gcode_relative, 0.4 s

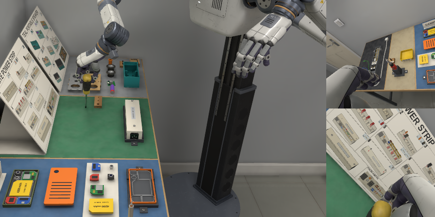R 539 -198 165, -7 -15 -99, 90 -44 0, 14, tips 13 26 124, 15 67 125, 6 45 63, -10 43 56, -22 41 51. L 428 455 466, 0 0 -100, -100 0 0, 96, tips 15 12 123, 21 -106 124, 4 -106 125, -13 -107 122, -28 -104 102. Base. Camera 1220 1017 846, -58 -65 -49, -78 62 10

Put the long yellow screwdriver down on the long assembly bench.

T1 G91 G1 X21.1 Y42.6 Z-34.9 A-4.3 B2.1 C-0.1 S0.6
T1 M100 (thumb) 1.0 -0.2 0.2
